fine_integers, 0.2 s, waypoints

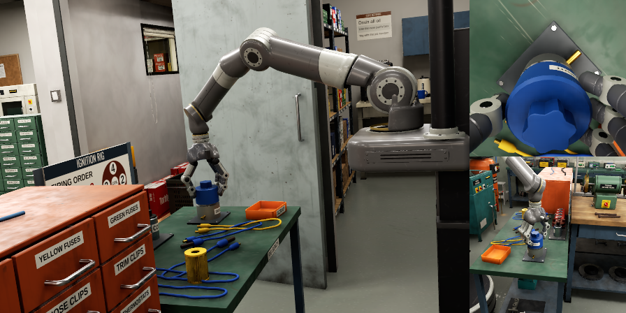R 726 -193 107, 0 0 -100, -71 -70 0, 77, tips 0 -50 176, 30 40 177, 0 50 178, -30 40 177. Base. Camera -44 1403 502, 37 -91 -16, -93 -36 -9
72571,-19318,10652,-28974,12139,34,7669,0,-4978,17565,3034,4015,17746,0,5021,17816,-3034,4040,17749,0,0,0

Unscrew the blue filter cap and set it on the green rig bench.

72479,-19406,10789,-30949,5441,35,6214,0,-2028,16982,3034,2786,17546,0,3039,17609,-3034,2811,17551,-3,0,-1
